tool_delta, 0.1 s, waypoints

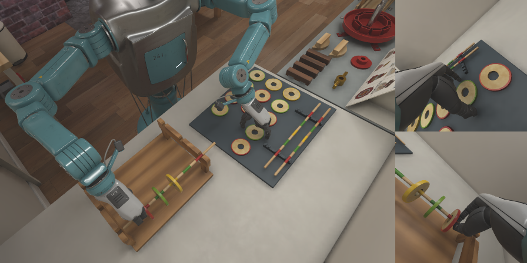R -198 637 176, 0 100 0, 71 0 -70, 0, tips 16 37 124, 16 56 125, 6 44 67. L 153 717 476, 0 100 0, -83 0 55, 52, tips 15 -1 124, 15 -93 126, 6 -43 74. Base. Camera 742, -6 83 56, 100 7 0

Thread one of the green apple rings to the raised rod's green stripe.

R501500500500500500501t501505498i501495498m500500500 L500500500500501500501t500500500i500500500m500500500 B500500500
